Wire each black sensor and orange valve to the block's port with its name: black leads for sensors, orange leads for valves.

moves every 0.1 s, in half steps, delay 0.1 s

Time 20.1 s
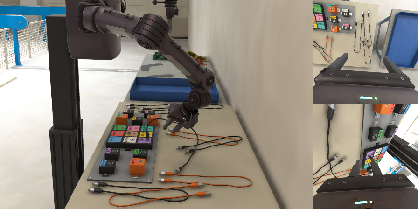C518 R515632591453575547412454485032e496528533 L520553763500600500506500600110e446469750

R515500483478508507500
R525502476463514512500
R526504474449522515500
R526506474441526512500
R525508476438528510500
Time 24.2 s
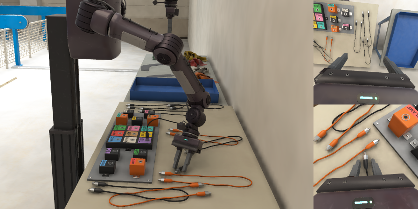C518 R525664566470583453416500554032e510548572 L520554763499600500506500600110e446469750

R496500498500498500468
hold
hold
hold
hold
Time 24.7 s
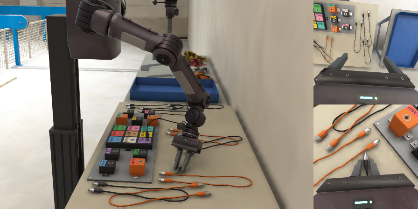C518 R525664566470583453415500553015e510548572 L520554763500600500506500600110e446469750

hold
hold
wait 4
R500498498
hold
hold
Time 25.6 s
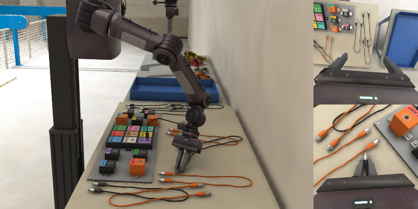C518 R526664566470583453415500553014e510548572 L520554763499600500506500600110e446469750

hold
R494470500
R488440503
R470420508508500498500
R447416515518500495500e486434401
R435426518531500490500e458442372
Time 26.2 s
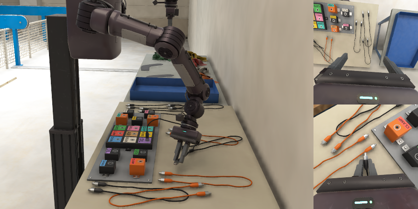C518 R520649569472586458415499553014e510535557 L521554763499600500506500600110e446469750

R429440518543498487500e433444364
R427450521549496485500
R427460525551496483500
R431466524553496481500
R433472524555494479500
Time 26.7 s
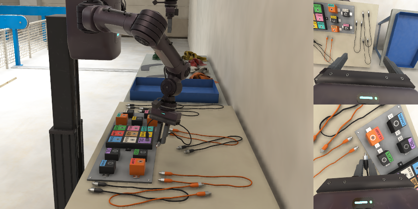C518 R503637574486599495413490548014e482524521 L520553763499600500506500600110e446469750

R433478524553494479500
R431482524553496477500
R432486526555496475500
R431488524554496473500e334492498
R427494525556496470500e384470511 Le506496500
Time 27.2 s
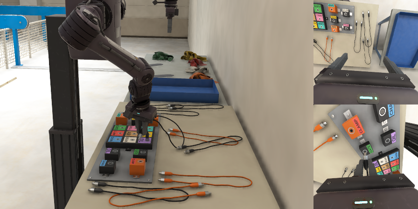C518 R483631582509587548408489537014e432525510 L520553763500600500506500600110e447469750

R420504527560498466500e446462509
R417522525554498467500e516490499
R419542523546500471500
R435552518531500480500e590564494
R461554510e564564502
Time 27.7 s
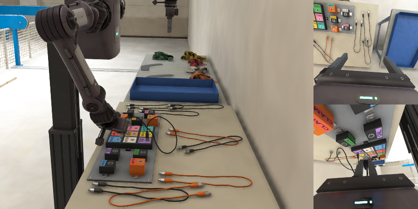C518 R464637589526554580405498533014e437527509 L520553763500600500506500600110e447469750

R482546507502500498500e534552506
R492530502
R496518500500500500500
R500514500
R500508500
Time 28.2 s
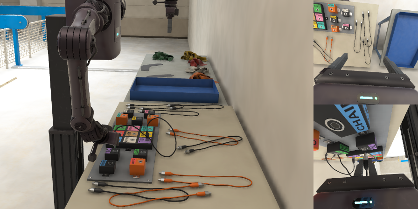C518 R461646590527551581405499532014e443536510 L520553763500600500506500600110e447469750

hold
hold
hold
hold
hold
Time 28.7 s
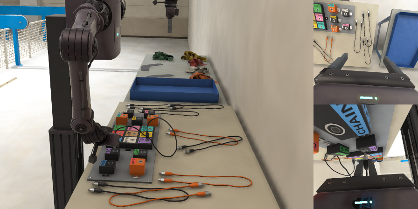C518 R461647590527552581405499532014e443536510 L520553763500600500506500600110e447469750

hold
R498500502
hold
hold
R498500500
R498506500500500498500e496504500
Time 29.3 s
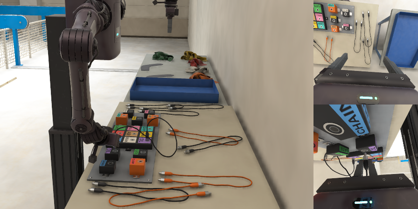C518 R461647590527552581405499532014e443537511 L520553763499600500506500600110e447469750

R500510500500500496500e496512502
R498510498
R500508498502500498500
R498508498506500498500
R498508500506500498500
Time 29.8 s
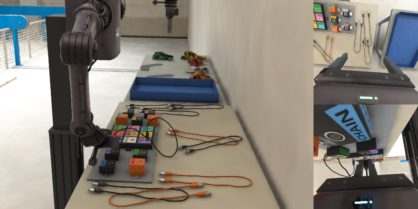C518 R461649590529549582405501532014e444540511 L520553763500600500506500600110e447469750

hold
R498506500500500500500
hold
hold
R498510500
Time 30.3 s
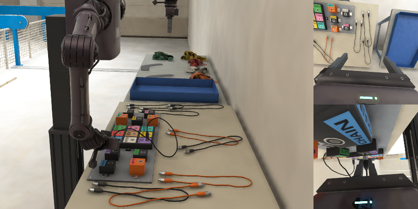C518 R461649590529547583405501532014e444541512 L520553763500600500506500600110e447469750

R498516502
R500518502
R500518504
R500522504
R500522504
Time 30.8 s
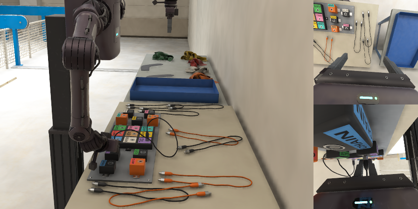C518 R461651590529546584405501532015e445544512 L520553763500600500506500600110e447469750

R500520502
R500518502
R500510500490500503500
R498500500486500505500
R498498500488500503500
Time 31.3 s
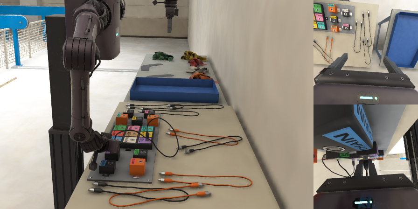C518 R461652590528549582405500532015e445542512 L520554763499600500506500600110e447469750

hold
hold
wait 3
R498498500500500500514
hold
hold
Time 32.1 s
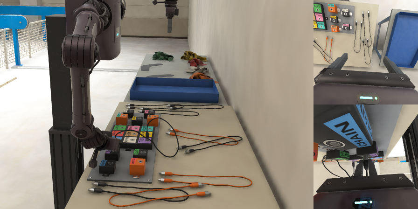C518 R461652590528551581405501532014e444541512 L520553763499600500506500600110e447469750

hold
hold
hold
hold
hold
R491480477
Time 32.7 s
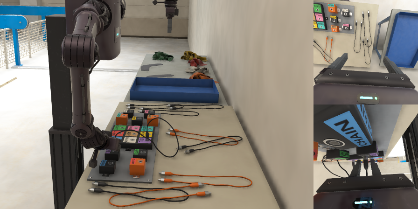C518 R461651590528551581405501532028e444541512 L520553763500600500506500600110e447469750

R485458457
R494432462
R511414487500500498504
R538420526498496494500
R562438558495490488500
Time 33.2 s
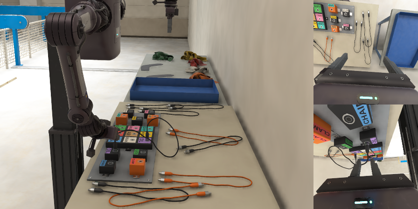C518 R463634586528552581405503531028e433522509 L520553763500600500506500600110e447469750

R568458568489476477500
R564474566480462463500
R554484559477454455500
R545490549479452453500
R541492546481450453500
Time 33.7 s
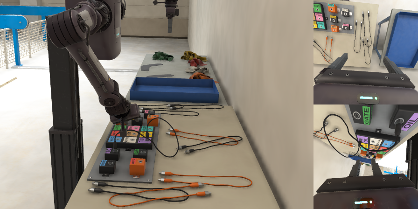C518 R481626604517558580410542489032e438526509 L520553763499600500506500600110e447469750

R539494544483450455500
R537498542483450455500
R537500540485448455500
R535500540487448457500
R534500538489446457500e567530518
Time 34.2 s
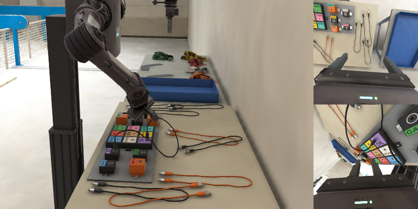C518 R491626615506564577446566449032e452536511 L520553763499600500506500600110e447469750

R534500538489446457500e571524522
R532502538491446458500e572524526
R530504538493444458500e572522530
R532504536495444458500e572516534
R532504534498444460500
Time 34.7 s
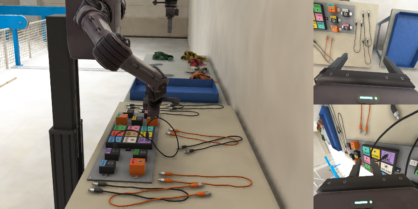C518 R502627626492570571515571431032e471542519 L520553763500600500506500600110e446469750

R530506534500442462500
R530508536502442462500
R530508536502442462500
R530508534504440464500
R530508534506440466500
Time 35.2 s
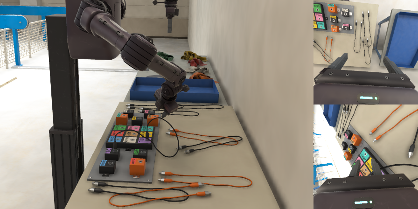C518 R511630636479574564571557458032e490544532 L520554763500600500506500600110e446469750

R530510534508440465500
R530512534510440465500e562484570
R532514536512440467500
R532514536512440469500
R530516536514440469500
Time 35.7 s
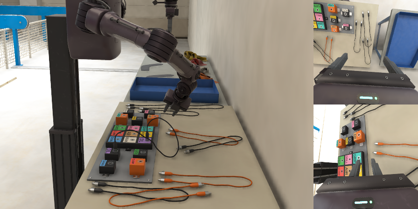C518 R520633647467576556594532513032e506540551 L520554763499600500506500600110e446469750

R532520538516438469500
R534526538518438471500
R537532540518440475500
R539546544517448479500
R539558546515458481500
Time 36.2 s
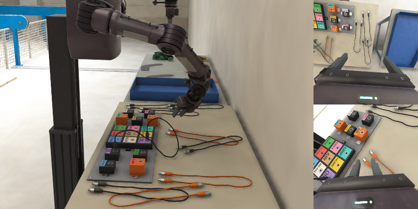C518 R531644659456576548577504564032e514540580 L520554763499600500506500600110e446469750

R528562534509474487500
R517556517
R506536504
R500512498
hold
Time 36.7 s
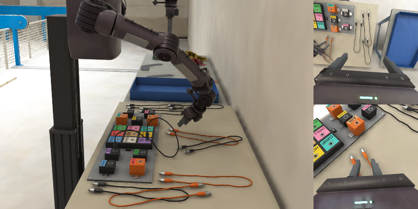C518 R534654663455576546572500570032e509550597 L520553763500600500506500600110e446469750

hold
hold
hold
hold
R494498496
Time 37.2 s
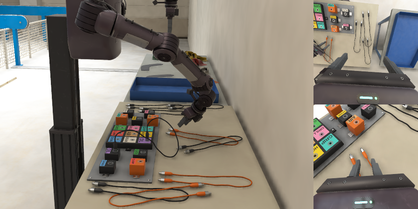C518 R534654663455577546572500570032e509550597 L520554763499600500506500600110e446469750

hold
hold
R498496496
hold
R488502505
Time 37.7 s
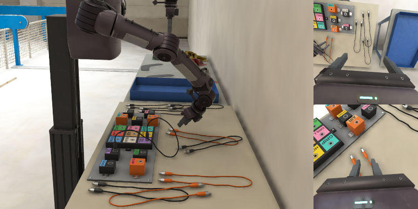C518 R534654663455577546572500569032e510549597 L520553763500600500506500600110e446469750

R469510522
R460520533
R466530528500498500500
R475534520
R487530509
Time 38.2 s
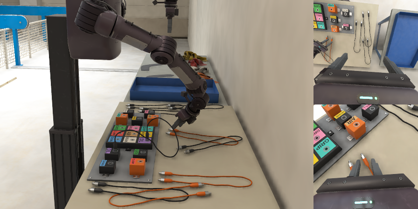C518 R527661670455577546571500570032e506555602 L520554763500600500506500600110e446469750

R494520500
R496508496
hold
R496498498
R496498498502500500468
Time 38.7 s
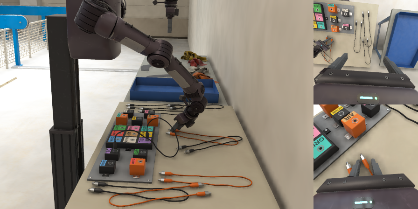C518 R527664670455577546571500570032e504557605 L520554763499600500506500600110e446469750

hold
hold
hold
hold
hold
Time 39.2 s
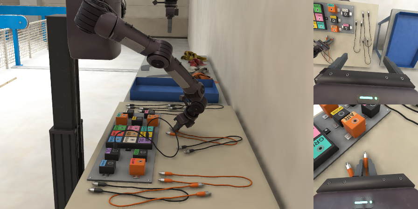C518 R527664670455576546571500570014e504558605 L520554763499600500506500600110e446469750

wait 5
R496498496
hold
hold
R496470496
R494438496498504500500
R490418501492516502500
R480412507485530509500
R479424511479546513500
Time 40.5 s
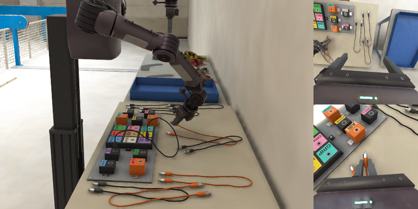C518 R525650671458578547577504563014e512545590 L521554763499600500506500600110e446469750

R479446511475558518500
R481462509475562520500
R484470507477566519500
R486476507479566517500
R486478507481568519500
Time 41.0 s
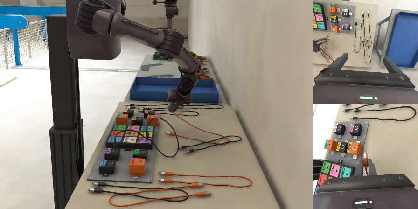C518 R521638673472583549596527509014e512545577 L520554763499600500506500600110e446469750

R486478507483568519500
R484480505485568519500
R484482507489568519500
R484484505491570521500
R486484505493570520500
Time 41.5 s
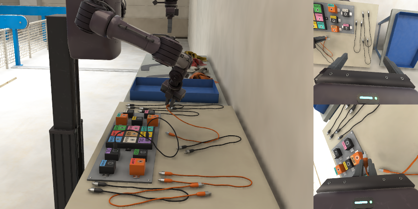C518 R517632676490586550569542441014e508552571 L520554763499600500506500600110e446469750

R486486507495570518500
R486488507499570518500
R488488505501570520500
R488488505503570520500
R486488507505570520500
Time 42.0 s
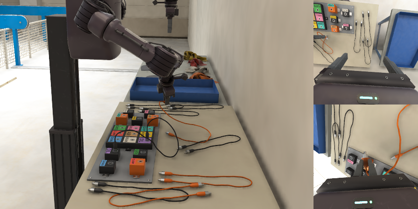C518 R515629678506587550516548414014e503561568 L520554763499600500506500600110e446469750

R486490507509570519500
R486490505511570517500
R486490505513570517500
R486492507515568517500
R486492507517568517500
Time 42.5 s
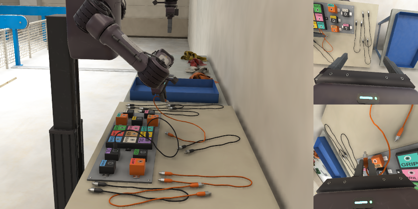C518 R512627680524584548453553430014e495572569 L520554763499600500506500600110e446469750

R486494505521568517500
R488494505523566517500
R488496505525566516500
R486496507527564514500
R486498505529564512500
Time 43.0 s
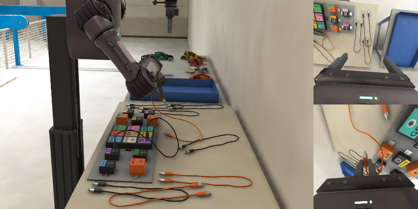C518 R509626682542579544414550492014e485580569 L520553763499600500506500600110e446469750

R486498505533564514500
R488498507535562514500
R488500507537560512500
R486504507537560510500
R486506507541560509500
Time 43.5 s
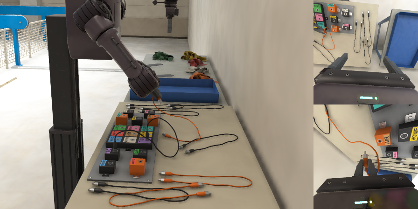C518 R506626684556572540420533551014e492576575 L520554763499600500506500600110e446469750

R487510509543558509500
R485522509541554509500e516484571
R482534507537546508500
R486544505522526505500
R490548503508510501500
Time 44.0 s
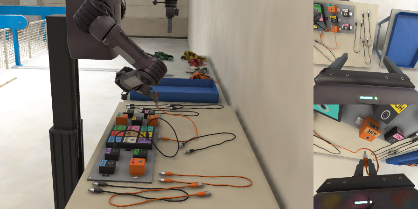C518 R502634687569564534455501589014e496573592 L520554764499600500506500600110e446469750

R494538498
R496524498
R498514498
R498510498
hold
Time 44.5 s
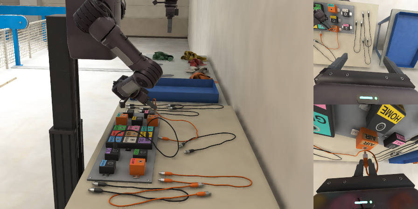C518 R502641687569564534456501590014e492576593 L520553763500600500506500600110e446469750

hold
hold
hold
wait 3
R500500498
hold
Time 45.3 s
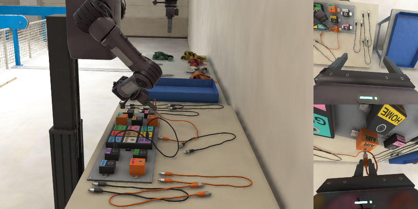C518 R502642687569564534456501590014e492576593 L520554763499600500506500600110e446469750

R498498498
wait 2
R496504498504500500500
R494510500506500498500
R494512498504500496500
R496512498502500496500
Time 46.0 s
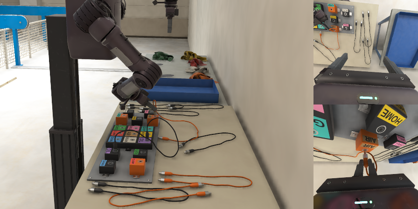C518 R501644687570562535456499590014e492576594 L520554763499600500506500600110e446469750

R496512498504500496500
R496512498
R498514498500498498500
R498516498
R500520498
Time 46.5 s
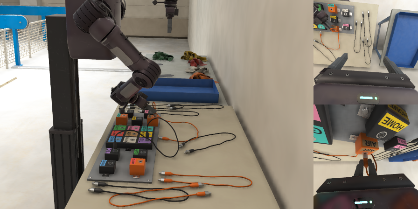C518 R501646687572559537455499589014e491576597 L520553763500600500506500600110e447469750

R500524500
hold
hold
R496506496495500508500
R496496496495500510500
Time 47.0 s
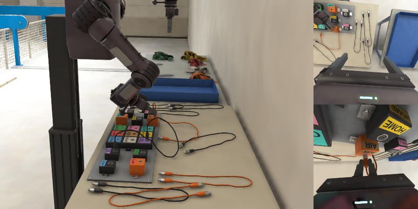C518 R502647687573558537456499590014e491577596 L520553763500600500506500600110e447469750

R496494496497500508500
hold
hold
hold
hold
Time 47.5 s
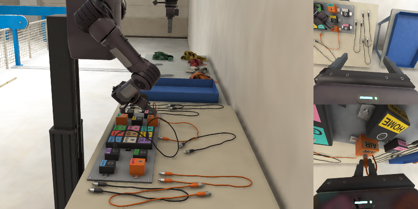C518 R502647687570562535456499590014e490578594 L520554763499600500506500600110e446469750

hold
R496494498500500500515
hold
hold
hold
hold
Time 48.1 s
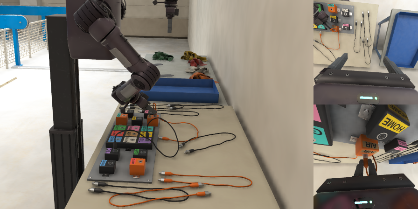C518 R502646687569563535456499590022e490578594 L520553763499600500506500600110e446469750

hold
hold
hold
hold
R477476487
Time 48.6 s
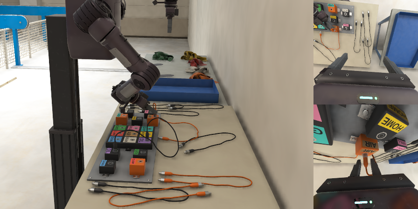C518 R501646687570563535456499590029e490578594 L520554763499600500506500600110e446469750

R458452477
R465432460
R479426447
R490452463e546440503
R497484484e526466494
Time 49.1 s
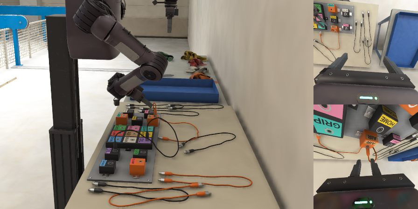C518 R494631678569563536455499589029e502563597 L520554763500600500506500600110e446469750

Re511484489
R496498498
Re507492488
hold
Re505494488
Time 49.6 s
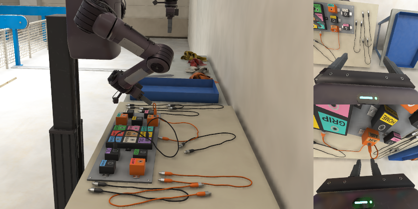C518 R495631678570562535456499590029e505559595 L520554763499600500506500600110e446469750

hold
hold
hold
R498498498
R501496490502500506504e509496477
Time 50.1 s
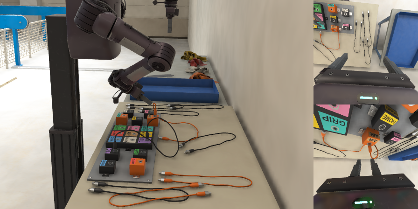C518 R495631678570563535456499590029e505559594 L520554763499600500506500600110e446469750

R518490463508502526500e508494409
R536482436511506545500e492510340
R538486434511508555500e451542331
R533496444512510557500e432552372
R531506450508512562500e443540427
